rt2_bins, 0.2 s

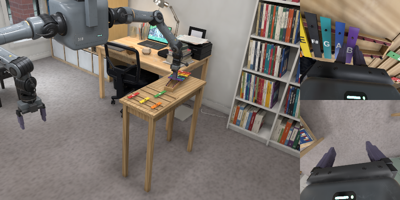R 333 -507 1055, 0 0 -100, 0 100 0, 94. L 166 760 871, 0 0 -100, 37 -93 0, 24. Base. Camera 1458 -890 1808, -60 63 -49, 70 71 6

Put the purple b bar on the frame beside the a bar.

0 128 128 128 128 128 128 0 128 128 126 128 128 128 217 128 128 128
